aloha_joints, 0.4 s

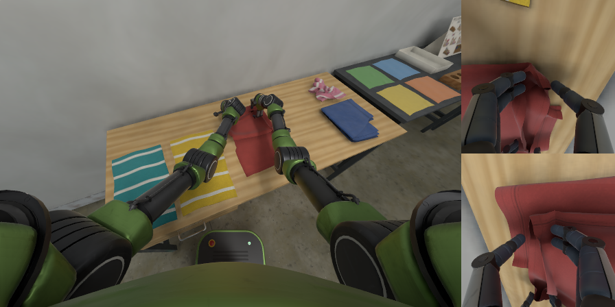R joints -1 46 45 38 -35 135, 867 -151 840, 38 16 -91, -83 -39 -41, 40, tips 0 -29 145, 12 28 146, -12 28 146. L joints -22 47 46 -46 -58 -119, 796 29 835, 25 11 -96, 86 43 27, 40, tips 0 29 145, 12 -28 147, -12 -28 147. Torso joints 538. Base. Head 0 57. Camera 106 -1 1530, 54 0 -84, 0 -100 0
[-0.391, 0.818, 0.811, -0.806, -1.018, -2.069, 0.32, 0.000, 0.029, 0.145, 0.012, -0.028, 0.147, -0.012, -0.028, 0.147, -0.013, 0.809, 0.783, 0.668, -0.614, 2.363, 0.32, 0.000, -0.029, 0.145, 0.012, 0.028, 0.146, -0.012, 0.028, 0.146, 0.538, 0.000, 0.000, 0.000, 0.000, 1.002]

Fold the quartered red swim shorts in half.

[-0.391, 0.817, 0.812, -0.807, -1.019, -2.069, 0.32, 0.000, 0.030, 0.145, 0.012, -0.029, 0.147, -0.012, -0.028, 0.147, -0.013, 0.808, 0.785, 0.667, -0.615, 2.364, 0.32, 0.000, -0.030, 0.145, 0.012, 0.028, 0.146, -0.012, 0.028, 0.147, 0.538, 0.017, 0.007, 0.000, 0.000, 1.002]
